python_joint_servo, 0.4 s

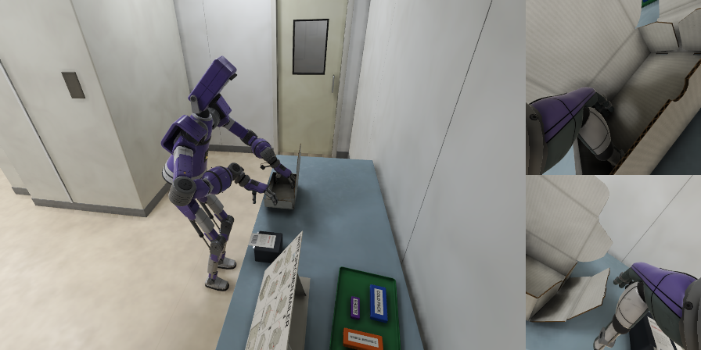R joints 69 72 -78 139 9 -71 85, 426 -223 132, 26 -2 -97, 96 -7 26, 96, tips 15 -12 123, 21 104 125, 4 106 126, -12 106 122. L joints 52 35 -57 108 14 -73 43, 481 100 16, 4 12 -99, -97 26 -1, 83, tips 14 2 124, 21 -97 125, 4 -94 125, -13 -94 121. Torso joints 476. Base. Camera 675 -1299 995, -19 82 -54, 98 20 -4
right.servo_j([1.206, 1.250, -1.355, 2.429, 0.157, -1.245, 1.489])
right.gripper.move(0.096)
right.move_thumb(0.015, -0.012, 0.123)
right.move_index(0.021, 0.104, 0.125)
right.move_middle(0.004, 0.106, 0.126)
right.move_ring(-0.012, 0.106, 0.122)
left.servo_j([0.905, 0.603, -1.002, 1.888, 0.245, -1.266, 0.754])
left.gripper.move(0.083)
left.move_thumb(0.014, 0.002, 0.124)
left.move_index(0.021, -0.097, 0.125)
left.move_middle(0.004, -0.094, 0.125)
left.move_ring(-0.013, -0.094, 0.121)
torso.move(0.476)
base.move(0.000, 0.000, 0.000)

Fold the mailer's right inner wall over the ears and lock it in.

right.servo_j([1.188, 1.228, -1.356, 2.420, 0.124, -1.295, 1.530])
right.move_thumb(0.015, -0.012, 0.124)
right.move_index(0.021, 0.106, 0.125)
right.move_middle(0.004, 0.107, 0.126)
right.move_ring(-0.012, 0.107, 0.122)
left.servo_j([0.886, 0.601, -1.011, 1.863, 0.214, -1.239, 0.767])
left.gripper.move(0.066)
left.move_thumb(0.022, -0.013, 0.126)
left.move_index(0.020, -0.088, 0.126)
